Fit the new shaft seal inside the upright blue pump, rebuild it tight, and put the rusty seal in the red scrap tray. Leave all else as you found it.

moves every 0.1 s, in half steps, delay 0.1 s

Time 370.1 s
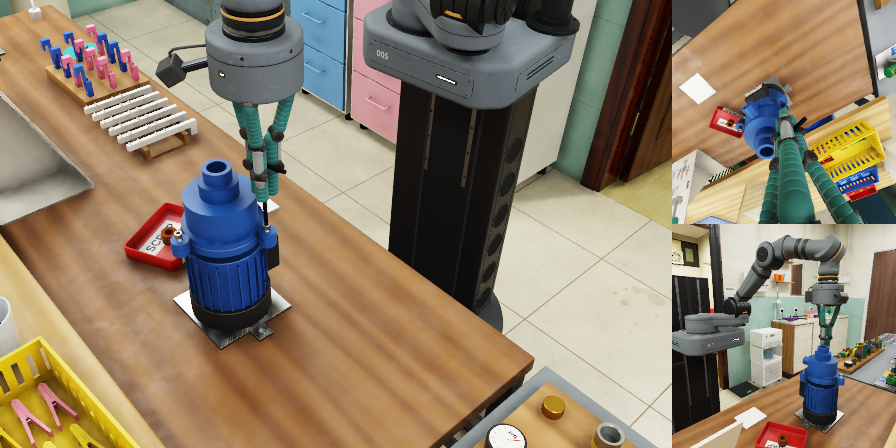C540 R480629420500600500583500445004e517551465

R498500497500392500500
R499502498500390500500
R500500500498392501500
R502498499498390501500
R502498499500390500500
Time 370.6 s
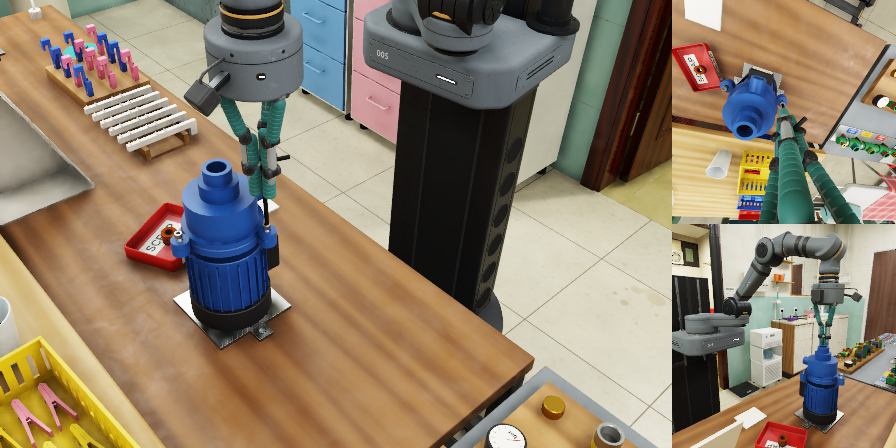C540 R480628420501600500591500542004e515548466

R500500500500388500500e497496502
R500500500498388501500
R500500500498390501500
R500500500501390502500
R500500500500388500500
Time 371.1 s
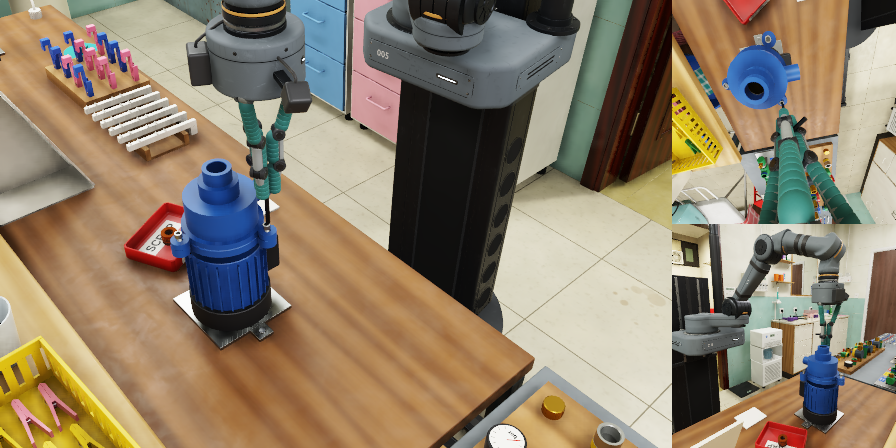C540 R480628420500600500508500600004e514546467

R503500501500390500500
R503500501500390500500
R501500502500390500500
R498500501500390500500
R498500501500388500500
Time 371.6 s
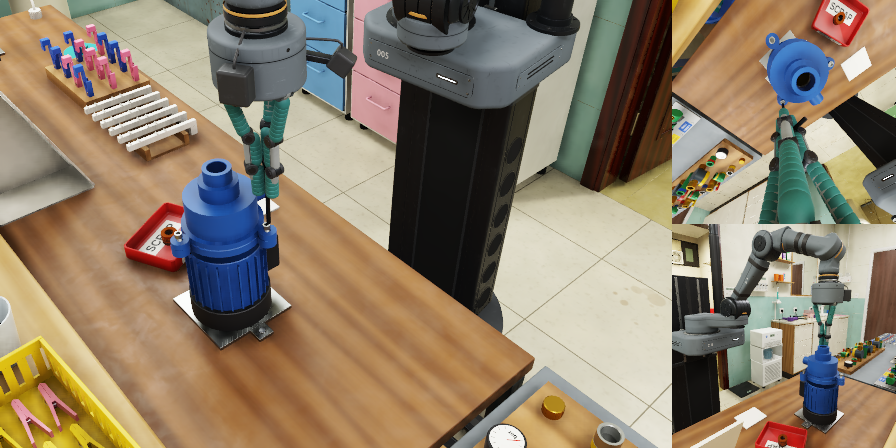C540 R480628420500600500417500555004e511544469

R501500502500388500500
R501500502498390501500
R500500500500390500500e496498505
R498498501500390500500
R500500500500390500500
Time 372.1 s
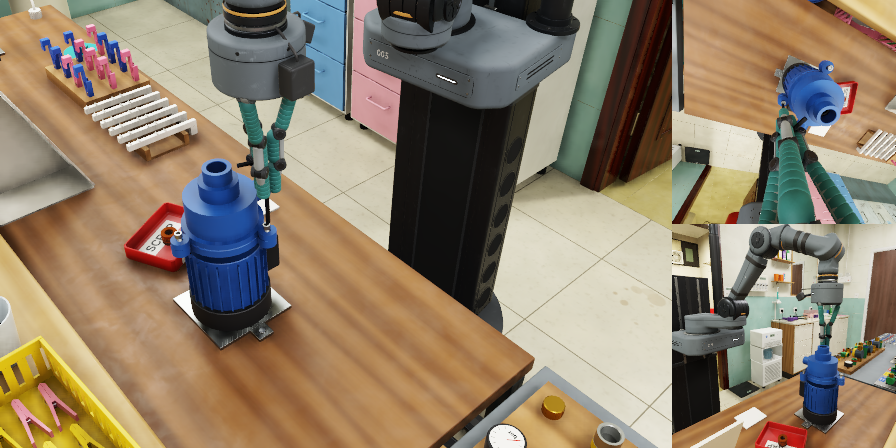C540 R480628420501600500411501454004e509543470

R497500499500390500500
R497500499498388501500
R500502500498390501500
R500504500498398501500
R500506500500436500500
